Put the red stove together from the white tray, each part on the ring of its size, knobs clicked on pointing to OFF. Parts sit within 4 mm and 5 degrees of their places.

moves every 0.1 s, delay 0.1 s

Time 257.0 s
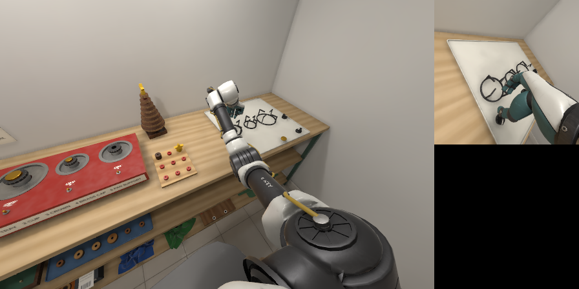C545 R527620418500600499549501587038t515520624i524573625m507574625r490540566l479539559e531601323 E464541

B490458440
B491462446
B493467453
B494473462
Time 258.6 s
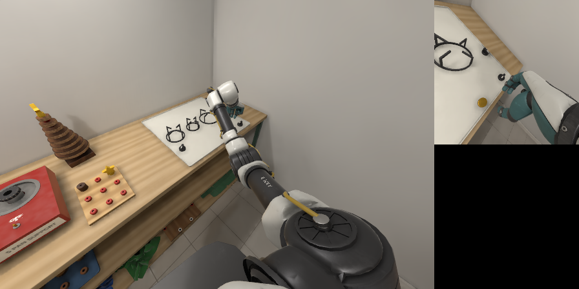C545 R526620419500600499549500587038t515520624i524573625m507574625r490540566l479539559e530600323 E464541

R493534503500499500500
R490552504
R489554505501498500500t500499500
R492549502
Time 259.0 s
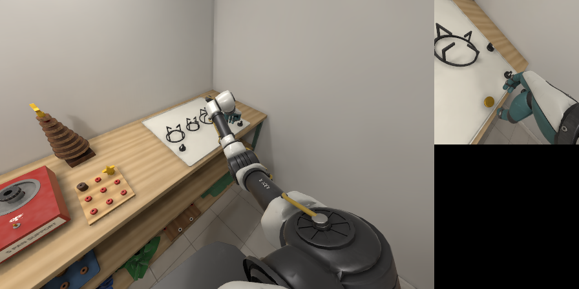C545 R524634420500600499548501588047t515516624i524577625m507577625r490540566l479539559e529603322 E464541

R496540500
R499528498
R500518498
R500507499
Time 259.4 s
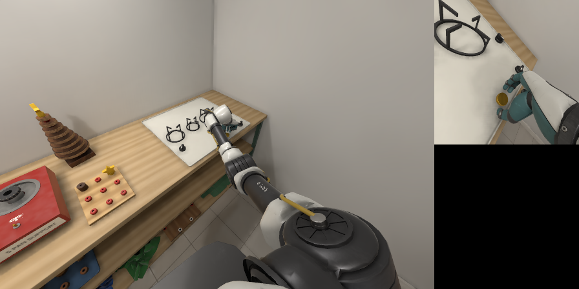C545 R522648421500600500547500588047t515516624i524578625m507578625r490540566l479539559e527605320 E464541

hold
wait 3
R500498498
Rt500505500i500495500m500495500
hold
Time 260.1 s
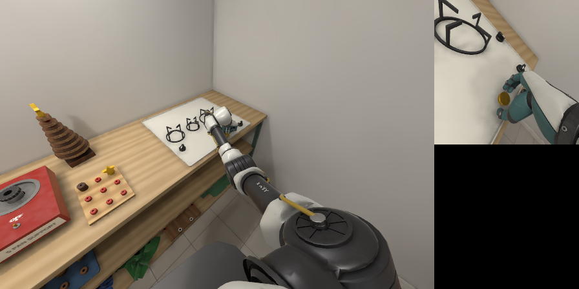C545 R522651421500600500547500588047t515516624i524578625m507578625r490540566l479539559e527605320 E464541

Rt500505500i500495500m500495500
Rt500504500i500496500m500496500
Rt500504500i500496500m500496500
Rt500504500i500496500m500496500
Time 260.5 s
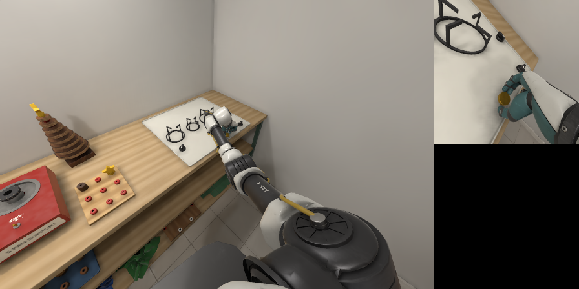C545 R522651421500600500547500588035t515522624i524572625m507571625r490540566l479539559e527605319 E464541

Rt500504500i500496500m500495500
Rt500499500i500496500m499500500
Rt500503499i499500500m500499500
Rt501508498i499499499m500498499r500500499l500500499
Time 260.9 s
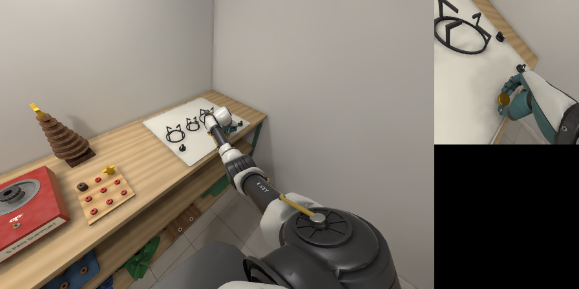C545 R522651421500600500547500588030t515523625i524568625m507568625r490540566l479539559e527605319 E464541

Rt501513497i499497499m500495498r500500497l501500497
Ri499495499
Rr500500497l501501497
Rm500495498r500500497l501501497
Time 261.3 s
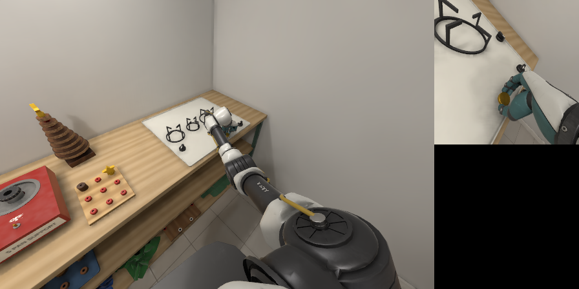C545 R522651421500600500547500588028t515525624i524568625m506568625r490540563l479539557e527605319 E464541

R500491499
R500481499r500500497l500500498
R500464499
R499449498500499500500r500501497l500500498
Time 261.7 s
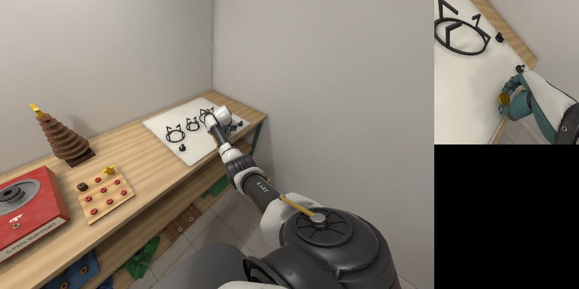C545 R522648421500600500547500588028t515525624i523568625m507568625r491540560l479540554e527605320 E464541

R494439497500496500500
R483439496500490500500
R469449493500485500500i500495499r499501499l500501499
R454464491500481500500
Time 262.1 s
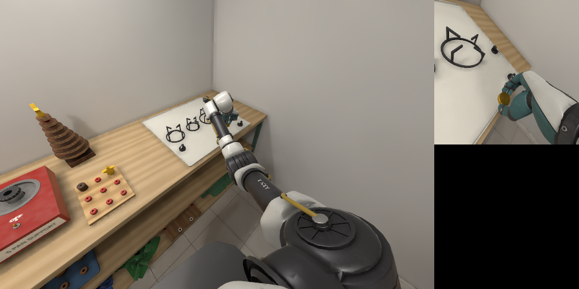C545 R520629421500600500543500590028t515525624i523568625m507568625r491541557l479540552e527602322 E464541

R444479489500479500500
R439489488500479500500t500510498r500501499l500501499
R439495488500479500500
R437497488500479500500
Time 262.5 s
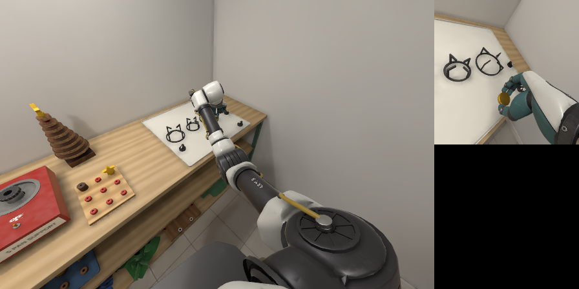C545 R501619417500600500518500598028t515525624i524568625m507568625r490542557l478541551e518600321 E464541

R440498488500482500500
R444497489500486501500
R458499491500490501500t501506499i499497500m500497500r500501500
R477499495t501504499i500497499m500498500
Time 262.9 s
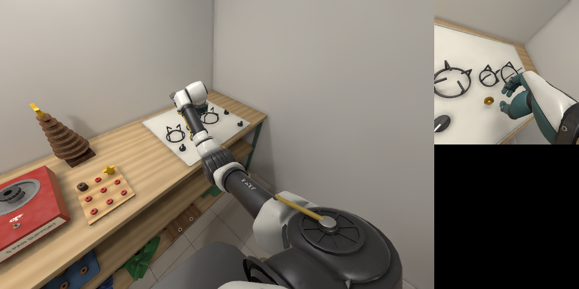C545 R478619413500600500494500600015t515534622i523564624m506564623r490542556l478542551e507597318 E464541

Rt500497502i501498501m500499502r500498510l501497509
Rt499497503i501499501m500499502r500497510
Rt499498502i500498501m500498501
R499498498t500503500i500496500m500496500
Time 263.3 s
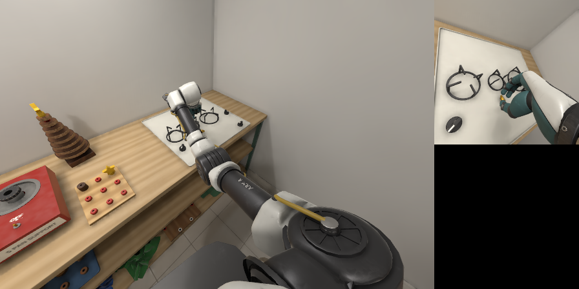C545 R473619412500600500490500599013t515534624i524562625m506562625r490540564l479539558e504596317 E464541

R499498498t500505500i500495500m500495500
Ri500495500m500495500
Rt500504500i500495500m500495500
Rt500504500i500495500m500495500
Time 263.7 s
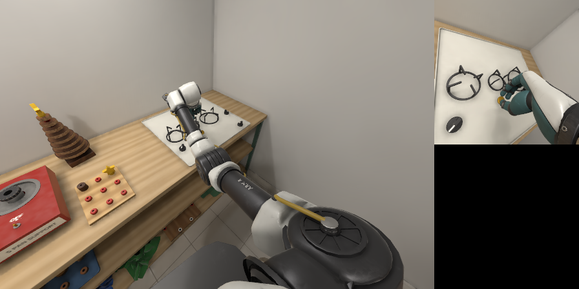C545 R472619412500600500490500599004t515537624i524556625m506557625r490540566l479539560e504596317 E464541

R502498499t500494500i500504500m500507500
R512498500500505500500t500480500i501520500m500520500
R524499501500510500500t500477500i500523500m500523500
R535500503500516499500i499518500
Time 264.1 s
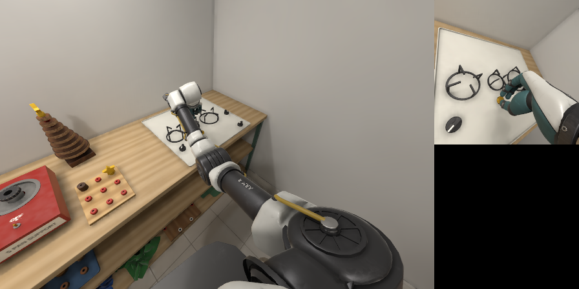C545 R473619412500600500490500599006t515536624i524556625m507558625r490540566l479539560e505596318 E464541

R538501503500519499500
R540499504500520500500
R538499503500518500500
R527499502500512500500
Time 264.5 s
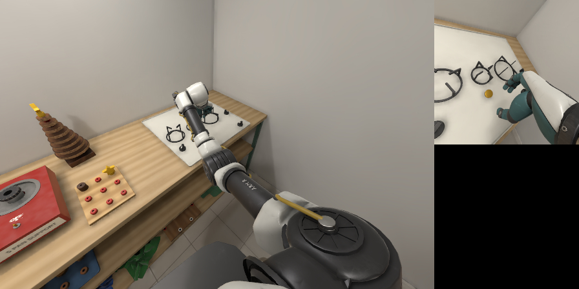C545 R487620414500600500514500599047t515516624i523578626m507578625r490540566l479539560e510599319 E464541

hold
hold
hold
hold
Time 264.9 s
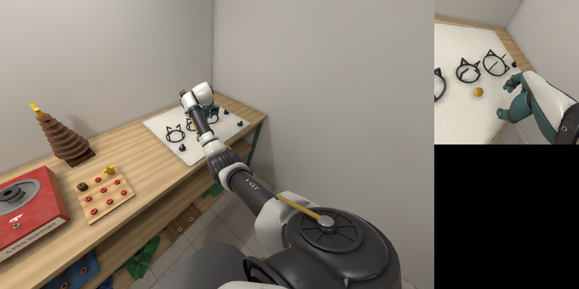C545 R494620415500600500525500597047t515516624i523578626m507578625r490540566l479539560e512599319 E464541

hold
B503500500
B511501502
B522503503
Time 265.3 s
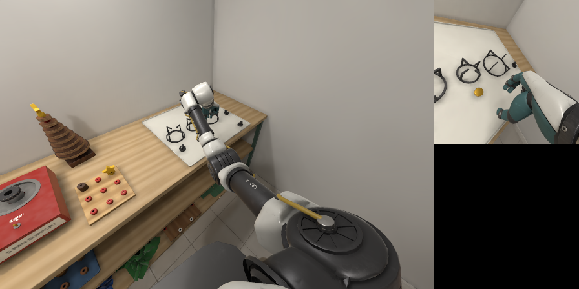C545 R494620415500600500524500597047t515516624i523578626m507578625r490540566l479539560e512599320 E464541

B528504504
R497501502500500499500 B528504504
B520502504
R502496497
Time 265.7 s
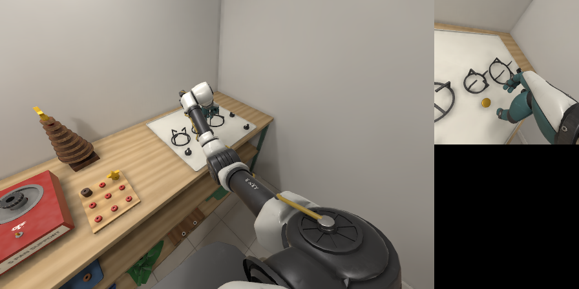C545 R494621415500600500524500597047t515516624i523578626m507578625r490540566l479539560e514599318 E464541

hold
hold
hold
hold
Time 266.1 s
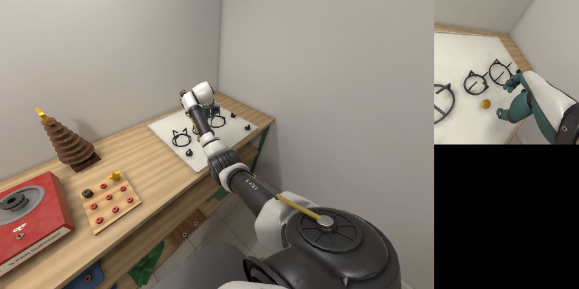C545 R494619415500600500524500597047t515516624i523578626m507578625r490540566l479539560e512600320 E464541

hold
hold
hold
hold
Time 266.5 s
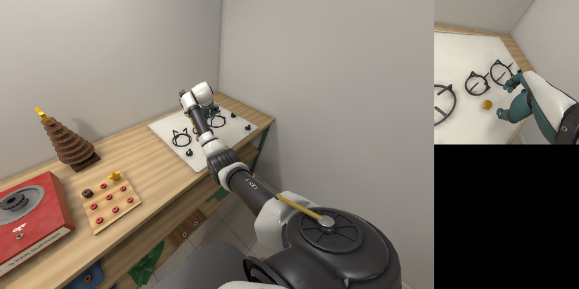C545 R494620415500600500524500597047t515516624i523578626m507578625r490540566l479539560e512599319 E464541

hold
hold
R499516499
R499535500
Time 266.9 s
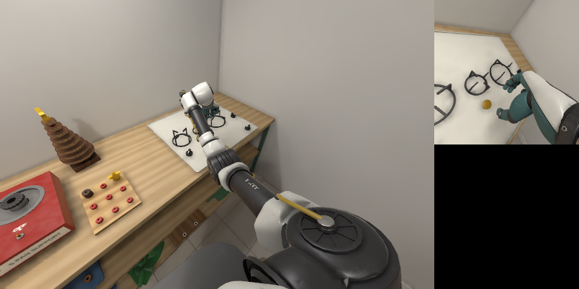C545 R494620415500600500524500597047t515516624i523578626m507578625r490540566l479539560e512599320 E464541

R499553499
R500555500
R500550499
R500539499
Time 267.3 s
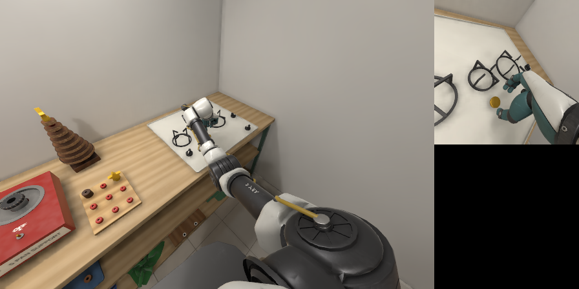C545 R494640416500600500524500597047t515516624i523578626m507578625r490540566l479539560e513604317 E464541

R499527498
R499518498
R500508498
R500501499
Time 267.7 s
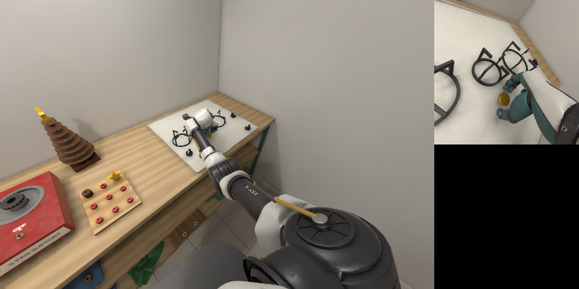C545 R494650416500600500524500597047t515516624i523578626m507578625r490540566l479539560e514606315 E464541

hold
hold
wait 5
Rt500506500i500495500m500495500
hold
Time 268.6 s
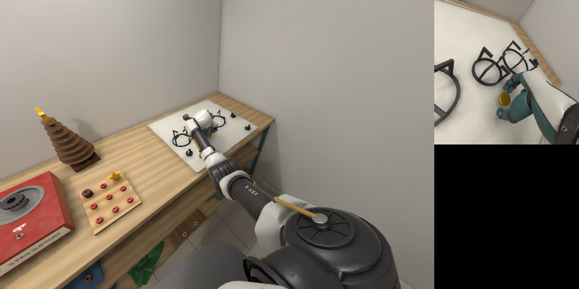C545 R494651416500600500524500597047t515516624i523578626m507578625r490540566l479539560e514606315 E464541

Rt500505500i500494500m500495500
Rt500504500i500494500m500495500
Rt500504500i500494500m500495500
Rt500504500i500494500m500495500
